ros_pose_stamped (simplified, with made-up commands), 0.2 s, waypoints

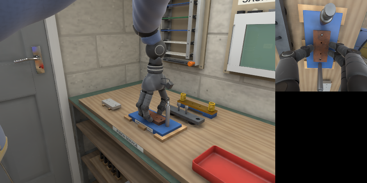R 722 72 827, -2 -1 -100, -94 -34 3, 44, tips 0 -34 176, 15 32 178, -15 32 178. Camera 450 -556 1170, 29 90 -34, 95 -32 -2
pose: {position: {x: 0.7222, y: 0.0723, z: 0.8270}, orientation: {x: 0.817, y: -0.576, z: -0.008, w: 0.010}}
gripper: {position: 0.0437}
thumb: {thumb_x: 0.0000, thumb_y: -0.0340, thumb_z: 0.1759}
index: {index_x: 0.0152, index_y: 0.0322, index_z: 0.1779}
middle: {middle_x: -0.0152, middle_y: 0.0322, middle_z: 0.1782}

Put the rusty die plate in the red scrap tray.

pose: {position: {x: 0.7222, y: 0.0723, z: 0.8461}, orientation: {x: 0.821, y: -0.571, z: -0.008, w: 0.010}}
gripper: {position: 0.0291}
thumb: {thumb_x: 0.0000, thumb_y: -0.0079, thumb_z: 0.1675}
index: {index_x: 0.0152, index_y: 0.0093, index_z: 0.1709}
middle: {middle_x: -0.0152, middle_y: 0.0084, middle_z: 0.1711}
